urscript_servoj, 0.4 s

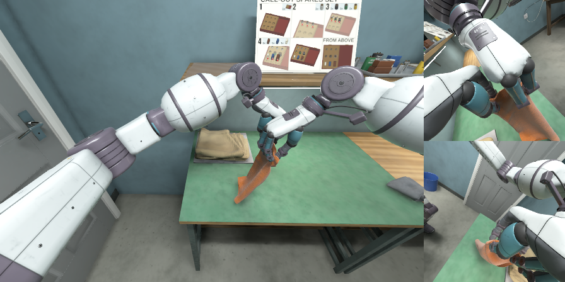R joints 105 63 -71 113 112 -71 -42, 613 -206 1049, 1 0 -100, 3 100 0, 0, tips 22 49 152, 30 70 154, 6 68 153. L joints 102 12 -64 87 87 -76 -23, 696 -210 1045, 0 0 -100, 4 100 0, 0, tips 21 -45 154, 30 -66 155, 5 -65 155. Torso joints 434. Base. Head 0 37. Camera 224 0 1402, 80 0 -60, 0 -100 0
servoj([1.8404, 1.1083, -1.2331, 1.9731, 1.9578, -1.2419, -0.7333]) # right
rq_move(255) # right
set_thumb([0.022, 0.049, 0.152]) # right
set_index([0.030, 0.070, 0.154]) # right
set_middle([0.006, 0.068, 0.153]) # right
servoj([1.7794, 0.2101, -1.1254, 1.5154, 1.5198, -1.3293, -0.4018]) # left
rq_move(255) # left
set_thumb([0.021, -0.045, 0.154]) # left
set_index([0.030, -0.066, 0.155]) # left
set_middle([0.005, -0.065, 0.155]) # left
set_torso([0.434])
set_base([0.000, 0.000, 0.0000])
set_head([0.0003, 0.6477])

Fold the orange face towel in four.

servoj([1.8743, 1.1668, -1.2047, 1.9365, 2.0304, -1.3201, -0.7949]) # right
set_thumb([0.023, 0.063, 0.147]) # right
set_index([0.030, 0.060, 0.150]) # right
set_middle([0.006, 0.066, 0.152]) # right
servoj([1.8392, 0.1199, -1.1317, 1.4390, 1.5279, -1.3344, -0.3721]) # left
set_thumb([0.023, -0.066, 0.147]) # left
set_index([0.029, -0.051, 0.149]) # left
set_middle([0.006, -0.057, 0.151]) # left
set_torso([0.435])
set_base([0.000, 0.000, 0.0004])
